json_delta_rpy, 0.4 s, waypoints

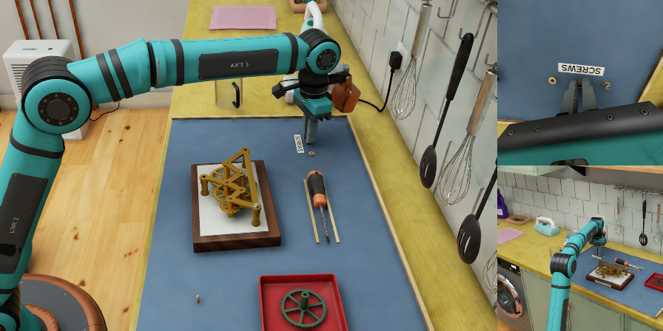R 845 269 34, 0 0 -100, -33 95 -1, 9. Camera 654 -714 694, 3 79 -61, 100 -4 1

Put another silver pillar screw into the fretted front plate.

{"arm": {"position": {"x": -12.7, "y": -11.7, "z": 87.4}, "rotation": {"roll": 0.2, "pitch": 0.3, "yaw": 7.6}, "grip": 0.06}}
